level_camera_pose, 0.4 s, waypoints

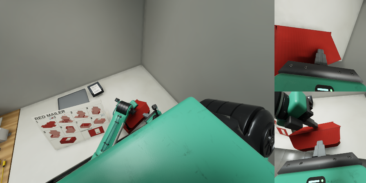R 55 661 294, -52 67 53, 72 0 70, 0. L -28 679 357, 22 86 45, 70 -46 54, 0. Base. Head -32 53. Camera 847, 0 79 61, 100 0 0
R514665323448567553572500570000 L493670339522586545570454554000 B500500500 E500500

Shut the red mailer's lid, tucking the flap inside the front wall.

R513665323449568552572500570000
